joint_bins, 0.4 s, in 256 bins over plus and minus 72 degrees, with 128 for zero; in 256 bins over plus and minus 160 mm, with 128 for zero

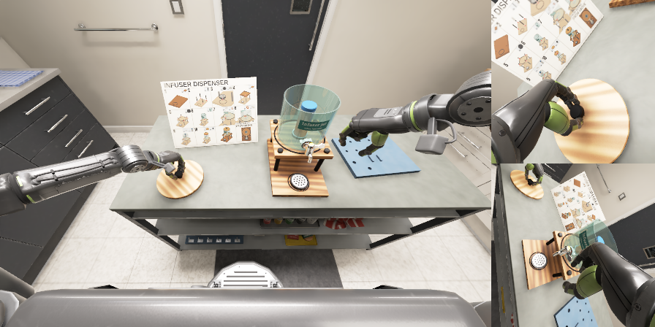R joints 85 83 -69 124 92 -66 -5, 412 -295 278, 13 -12 -98, 71 71 0, 22, tips 15 22 124, 15 72 126, 7 44 74, -10 40 66, -22 39 60. L joints 71 65 -96 106 52 -40 41, 490 278 48, -2 0 -100, -95 30 1, 23, tips 15 -23 124, 24 -62 126, 6 -61 125, -10 -41 57, -21 -40 52. Torso joints 460. Base. Head 0 52. Camera 98 0 603, 62 0 -78, 0 -100 0

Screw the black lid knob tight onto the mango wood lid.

128 128 128 128 128 128 128 59 128 128 128 128 128 128 128 128 128 128 128 128 128 128 128 135 126 121 113 195 138 33 23 129 127 128 128 128 128 128 128 128 127 127 128 128 127 127 128 128 128 128 128 128
